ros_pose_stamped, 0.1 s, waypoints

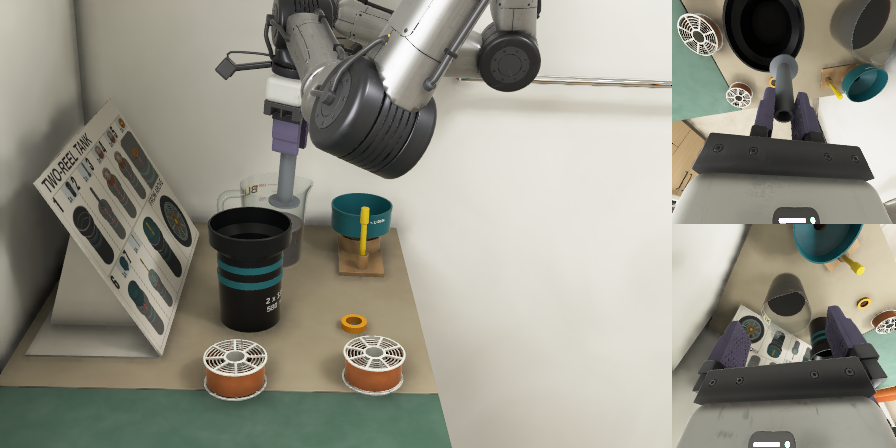R 331 -299 266, 4 1 -100, -83 55 -2, 94. L 334 -50 287, 8 -6 -100, -23 -97 4, 23. Base. Camera 195 1024 637, 6 -91 -40, -100 -8 4
right_pose: {position: {x: 0.3310, y: -0.2990, z: 0.2664}, orientation: {x: -0.474, y: 0.880, z: -0.005, w: 0.017}}
right_gripper: {position: 0.0940}
left_pose: {position: {x: 0.3336, y: -0.0499, z: 0.2872}, orientation: {x: 0.992, y: -0.116, z: 0.042, w: 0.023}}
left_gripper: {position: 0.0230}
base: {forward: 0.0000, left: 0.0000, turn_left: 0.000}

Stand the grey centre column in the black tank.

right_pose: {position: {x: 0.3309, y: -0.2991, z: 0.2665}, orientation: {x: -0.474, y: 0.880, z: -0.005, w: 0.017}}
left_pose: {position: {x: 0.3668, y: -0.0271, z: 0.2822}, orientation: {x: 0.992, y: -0.115, z: 0.046, w: 0.024}}
left_gripper: {position: 0.0000}
base: {forward: -0.0001, left: 0.0001, turn_left: 0.000}
